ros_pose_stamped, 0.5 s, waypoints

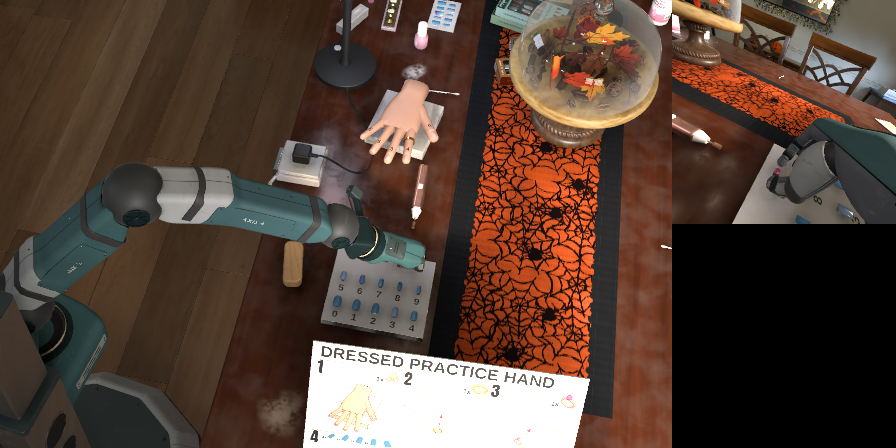R 427 -583 39, 34 3 -94, 9 -100 0, 9, tips 15 30 124, 15 64 125, 6 43 74. Base. Camera -610 -767 1615, 55 17 -81, 33 -94 2
pose: {position: {x: 0.4266, y: -0.5828, z: 0.0388}, orientation: {x: -0.984, y: -0.045, z: -0.175, w: 0.006}}
gripper: {position: 0.0087}
thumb: {thumb_x: 0.0152, thumb_y: 0.0298, thumb_z: 0.1239}
index: {index_x: 0.0152, index_y: 0.0636, index_z: 0.1249}
middle: {middle_x: 0.0063, middle_y: 0.0435, middle_z: 0.0744}
base: {forward: 0.0000, left: 0.0000, turn_left: 0.000}

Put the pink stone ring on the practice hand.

pose: {position: {x: 0.4265, y: -0.5831, z: 0.0379}, orientation: {x: -0.984, y: -0.044, z: -0.174, w: 0.005}}
gripper: {position: 0.0032}
thumb: {thumb_x: 0.0152, thumb_y: 0.0338, thumb_z: 0.1239}
index: {index_x: 0.0158, index_y: 0.0590, index_z: 0.1250}
middle: {middle_x: 0.0062, middle_y: 0.0433, middle_z: 0.0744}
base: {forward: -0.0001, left: 0.0000, turn_left: 0.000}
